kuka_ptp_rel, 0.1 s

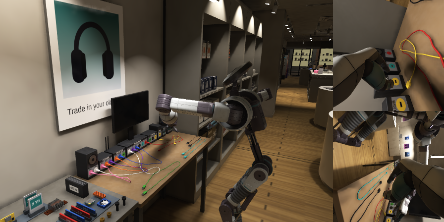R joints 98 104 -101 129 149 -47 -151, 417 -342 138, 61 44 -66, -50 86 12, 16, tips 21 33 153, 23 84 155, 9 54 92. L joints 121 21 -125 101 3 -27 51, 786 -121 102, 72 -4 -69, -6 99 -12, 16, tips 21 -32 153, 23 -84 155, 9 -54 93. Torso joints 487. Base. Camera -318 1760 835, 49 -84 -24, -86 -50 1

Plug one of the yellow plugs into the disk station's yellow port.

R: GRIP(16.1)
L: PTP_REL {A1 1.00, A2 -0.87, A3 -1.20, A4 -1.10, A5 2.54, A6 0.31, A7 1.50}
L: GRIP(16.6)
